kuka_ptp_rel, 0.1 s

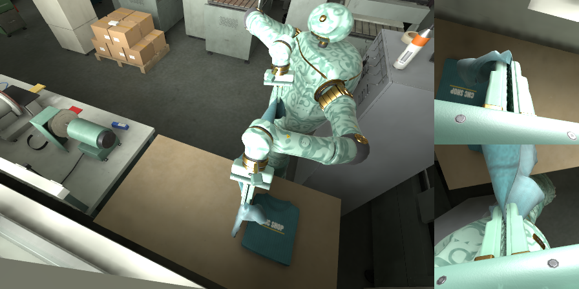R joints 119 -9 -83 90 149 -93 69, 236 171 695, -10 23 -97, 85 -48 -20, 3. L joints 122 66 -109 78 111 -120 -73, 470 588 692, 17 47 -87, 88 -47 -8, 3. Torso joints 646. Base. Camera 598 791 1283, -10 -58 -81, -99 14 2

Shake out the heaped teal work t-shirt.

R: PTP_REL {A1 -0.85, A2 -0.42, A3 -0.89, A4 0.67, A5 -1.20, A6 1.23, A7 0.57}
R: GRIP(3.2)
L: PTP_REL {A1 -1.07, A2 0.80, A3 -0.05, A4 1.12, A5 -1.12, A6 1.34, A7 0.11}
L: GRIP(0.0)
